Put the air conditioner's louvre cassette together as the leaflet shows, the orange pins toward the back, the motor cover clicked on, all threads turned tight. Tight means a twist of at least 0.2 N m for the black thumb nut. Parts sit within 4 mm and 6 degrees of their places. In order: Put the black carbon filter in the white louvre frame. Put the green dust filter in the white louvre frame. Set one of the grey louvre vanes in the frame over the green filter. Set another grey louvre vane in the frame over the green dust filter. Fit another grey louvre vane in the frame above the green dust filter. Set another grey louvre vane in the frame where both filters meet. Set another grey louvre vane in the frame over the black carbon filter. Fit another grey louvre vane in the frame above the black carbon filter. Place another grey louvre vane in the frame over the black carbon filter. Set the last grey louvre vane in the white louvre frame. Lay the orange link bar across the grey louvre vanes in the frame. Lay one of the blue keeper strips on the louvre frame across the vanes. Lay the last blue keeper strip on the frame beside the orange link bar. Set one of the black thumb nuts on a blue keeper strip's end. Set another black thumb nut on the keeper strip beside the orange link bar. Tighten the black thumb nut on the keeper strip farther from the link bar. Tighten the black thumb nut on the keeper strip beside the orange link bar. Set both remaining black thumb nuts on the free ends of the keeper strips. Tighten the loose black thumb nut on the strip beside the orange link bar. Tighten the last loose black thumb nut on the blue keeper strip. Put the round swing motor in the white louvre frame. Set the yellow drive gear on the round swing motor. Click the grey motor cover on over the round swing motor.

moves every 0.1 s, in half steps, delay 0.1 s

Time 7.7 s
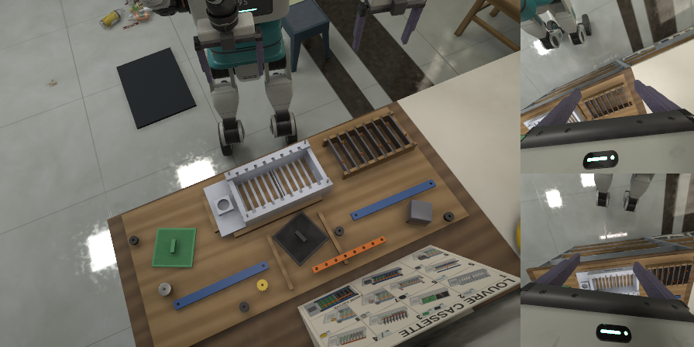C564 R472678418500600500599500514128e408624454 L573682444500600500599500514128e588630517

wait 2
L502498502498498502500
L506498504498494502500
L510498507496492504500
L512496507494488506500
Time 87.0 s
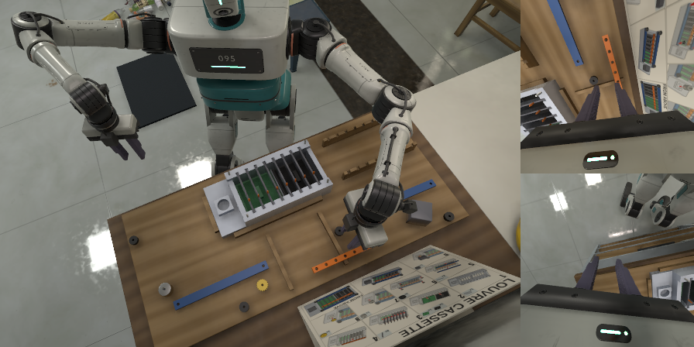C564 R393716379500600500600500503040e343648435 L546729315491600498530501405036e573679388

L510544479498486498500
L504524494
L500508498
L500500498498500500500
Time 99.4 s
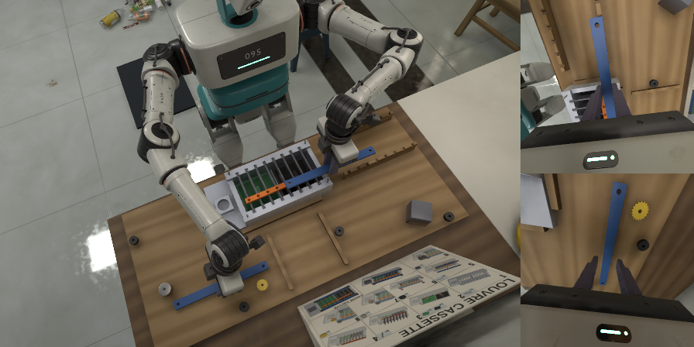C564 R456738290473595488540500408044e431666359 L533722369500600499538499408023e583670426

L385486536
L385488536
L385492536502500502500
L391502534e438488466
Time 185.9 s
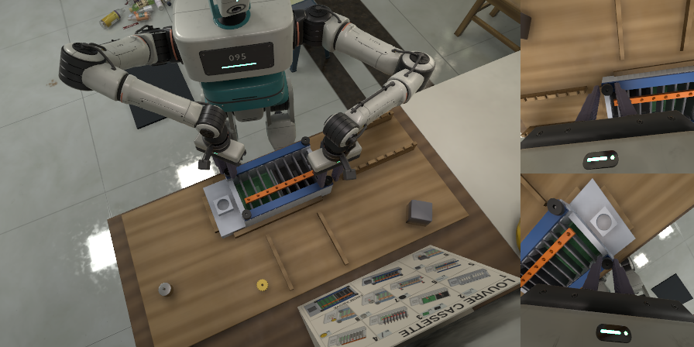C564 R462730370500600500410500543025e395635390 L535730361500600499408499460035e589676412

hold
hold
hold
R500496500 L500496500
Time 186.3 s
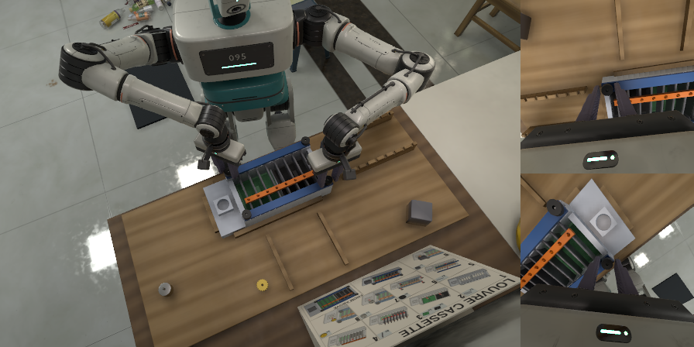C564 R462730370500600500410500544035e395635390 L535730361500600499408499460035e589676412

R500480500 L500478500
R497462492 L506458498500496500500
R479462458498498502500 L535454488500488500500
R459472423494498502521 L568460477500476500540
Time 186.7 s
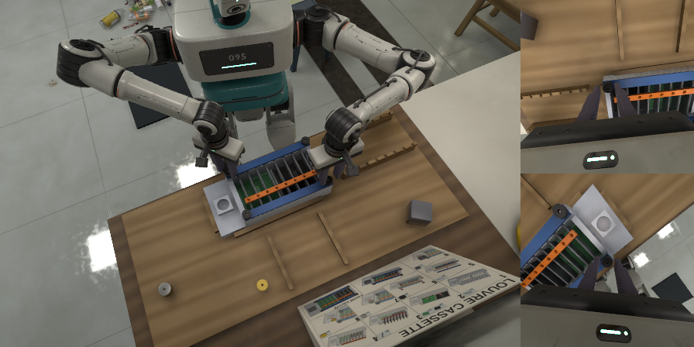C564 R461725368500600499410500544035e394634391 L536724360500600499409499458035e589674412

R449486398492498503500 L592472468500466500540
R446494388490498505500 L603484465500460500540
R444498386490496505500 L609492464500454500540
R442500386488496505500e499520490 L611498464500450498540e505492510
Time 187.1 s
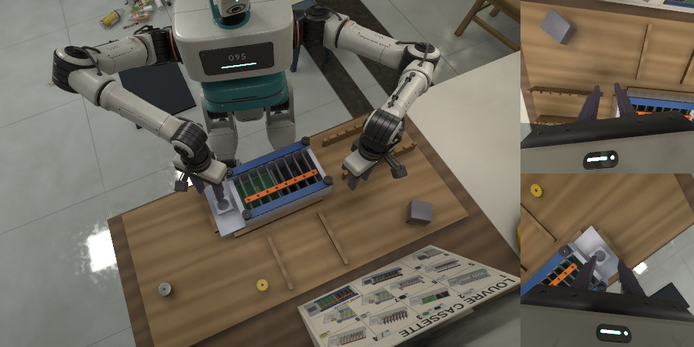C564 R450722346497600493409501542056e390637390 L557719353499600500424499436045e592673417

R442502386486496505500e505520488 L609504464500450498524
R444504386485496507500e507524484 L609508462500450498500
R444506384485496507500e506540474 L609514462500452498500
R444510384486496505500e508548470 L605522463500456498500
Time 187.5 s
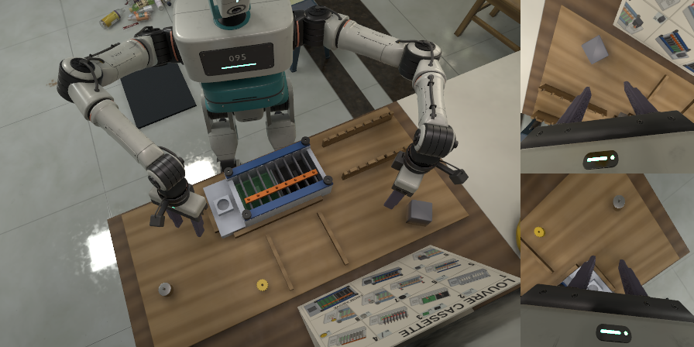C564 R437722321494599484408500540056e390642386 L581720345499600500453500412080e592672417

R442514386488496505500 L592534468498462498500
R446518386488496505500 L578544471498470496500
R449524392488498505500 L547548483498484496500
R457532405490498505500 L515544493498494498500
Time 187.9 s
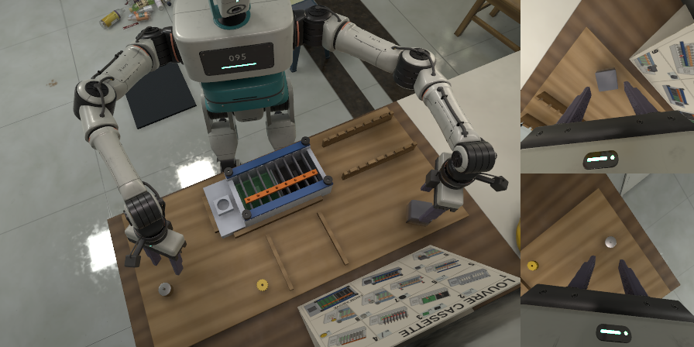C564 R424725297491597477407500537056e395653380 L600727339499600501478500403080e588673412

R474540440 L500526496
R492542475
R501526492496500500500
hold
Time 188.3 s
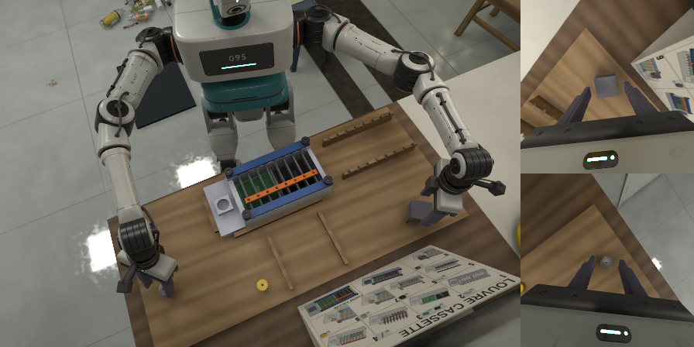C564 R419734286489596474407500537056e403664375 L600732338500600500479500402080e588675412

R502500498
hold
hold
hold
R500510500
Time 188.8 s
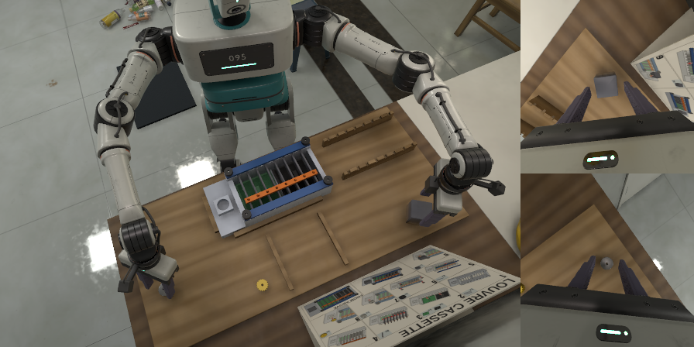C564 R419734286489596473407500537056e402664375 L600732338500600500479500402080e588676412

R498520500
R498530500
R500534500
R500530500
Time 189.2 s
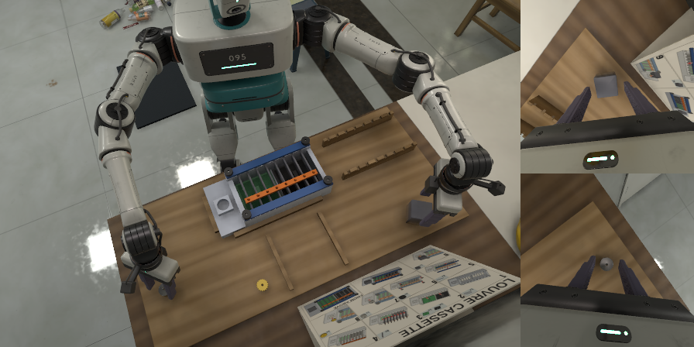C564 R419739286489596473407500537056e401666375 L600732338500600500479500402080e588676412

R500522500498500500473
hold
hold
R500500500
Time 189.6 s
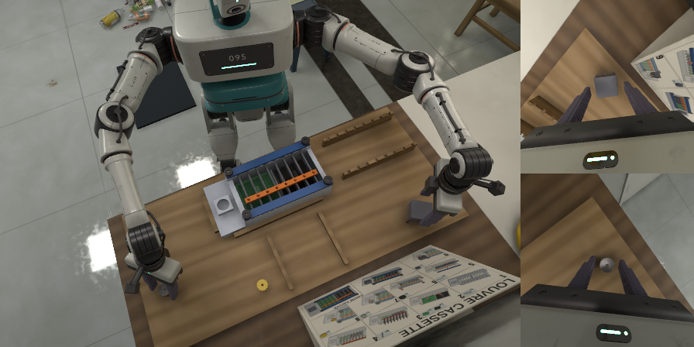C564 R419743286489595472407500537056e401668375 L600732338500600500479500402080e588676412

hold
hold
R500498500
R502482502
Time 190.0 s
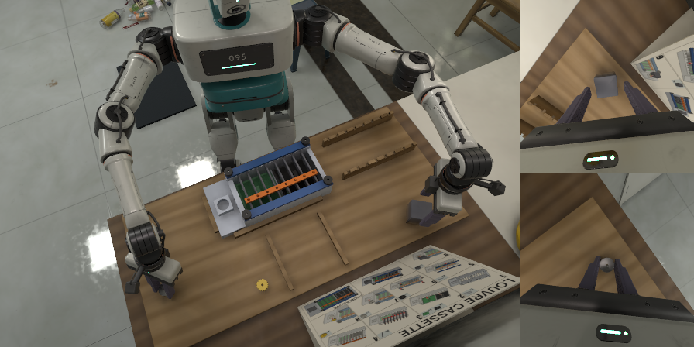C564 R419743286489595472407500537034e401668375 L600732338500600500479500402080e588675412

R505464508
R520452533
R536450559
R547456577
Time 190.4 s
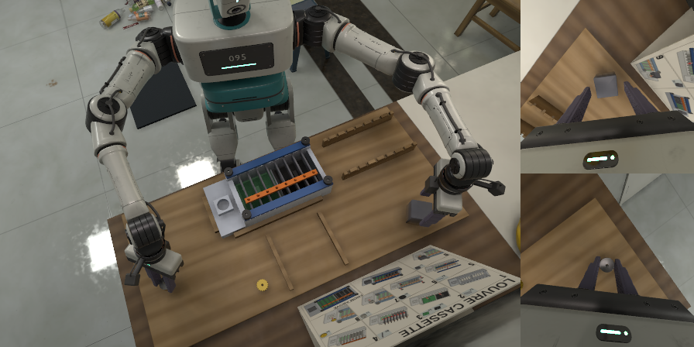C564 R422735291489595471407501537034e398662376 L600732338500600500479500402080e588676412

R554466590
R557476596e486442527
R559480598
R561484599
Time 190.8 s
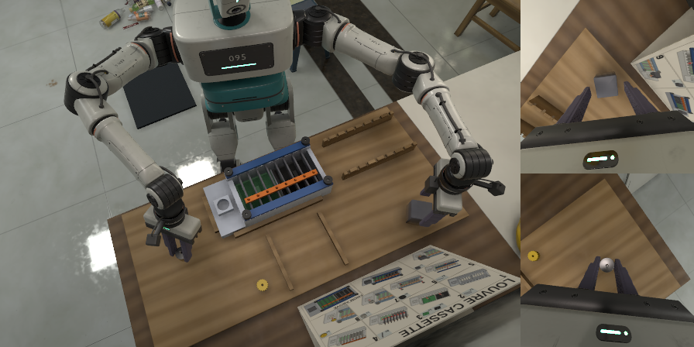C564 R434728310489595471407501537034e391649383 L600732338500600500479500402080e588676412

R561488599
R561494599
R561498599
R558504592
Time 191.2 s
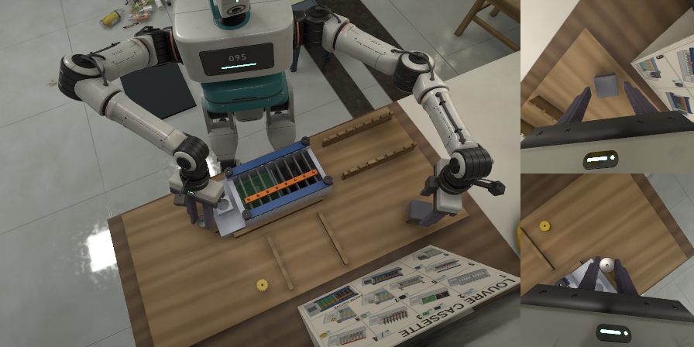C564 R447726332489595471407501537034e392640387 L600732338500600500479500402080e588676412

R550512582
R534522555
R516528525502500500500
R505522508
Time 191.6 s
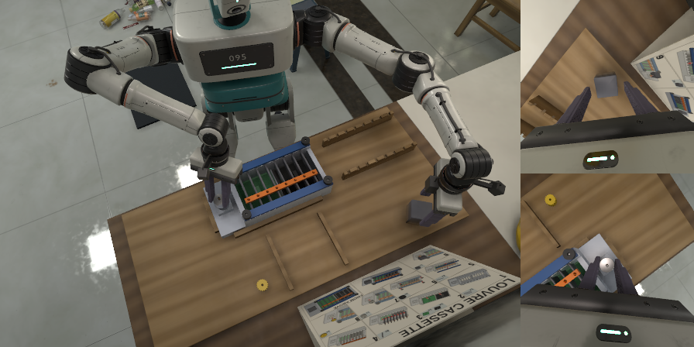C564 R456729346489595472407500537034e398636388 L600732338500600500479500402080e588676412

hold
hold
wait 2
R500506498
R500514496e508502499
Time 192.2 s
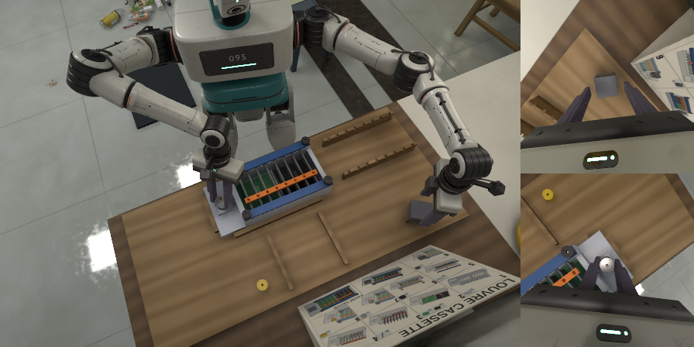C564 R457731347489595472407500537034e399637387 L600732338500600500479500402080e588676412

R500522498
R500524500
R498522500 L500500500
R500516500
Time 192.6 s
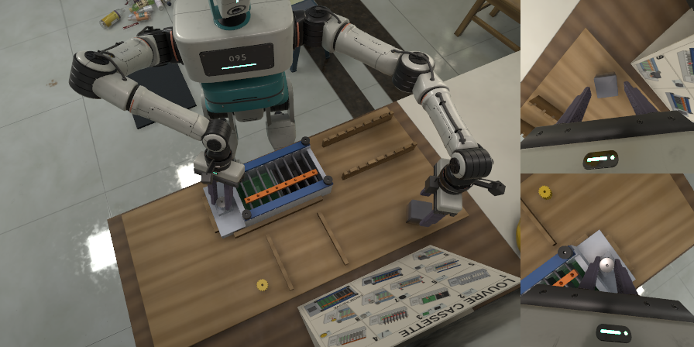C564 R457735346489595472407500537034e400638386 L600732338500600500479500402080e588676412

R500508500
R500502500
hold
hold
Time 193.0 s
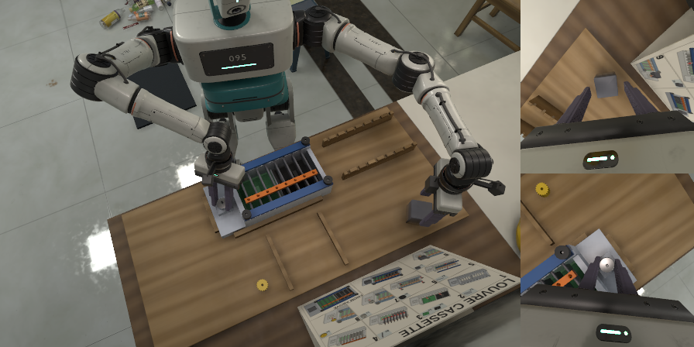C564 R457737346489595472407500537034e400639386 L600732338500600500479500402080e588676412

hold
R500502500500500500510
hold
hold
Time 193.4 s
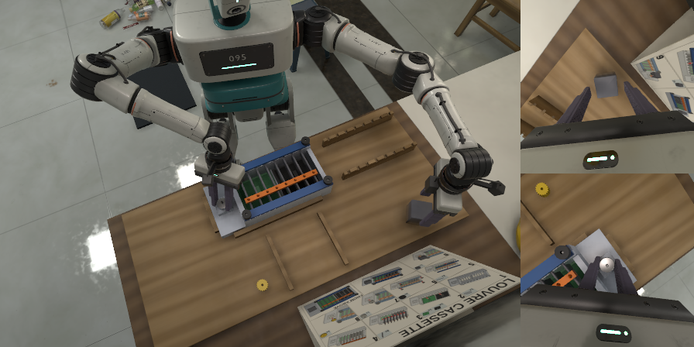C564 R457737346489595472407500537034e400639386 L600732338500600500479500402080e588676412

hold
hold
hold
R500490500
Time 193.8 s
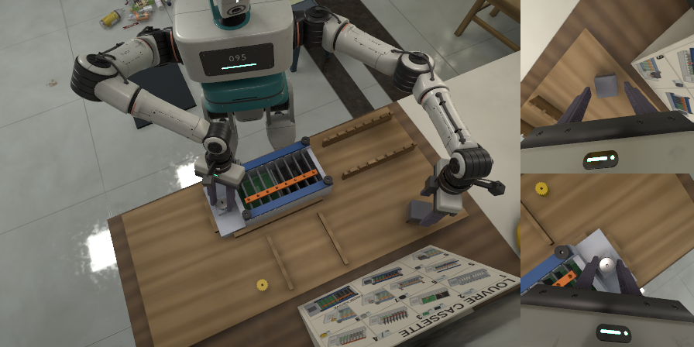C564 R457738346489595472407500537044e400639386 L600732338500600500479500402080e588676412

R500474500
R500456500
R500444500
R512446475500492500500
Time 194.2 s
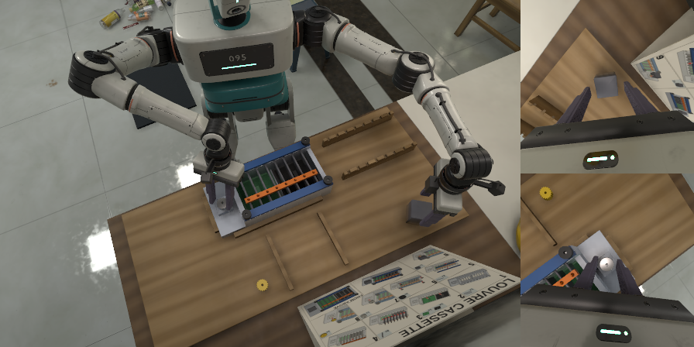C564 R457732346489595472407500537044e399637387 L600732338500600500479500402080e588676412

R535462434496480498500
R551482403494468498504
R556494392490460497500
R558502388486454497500e532540472
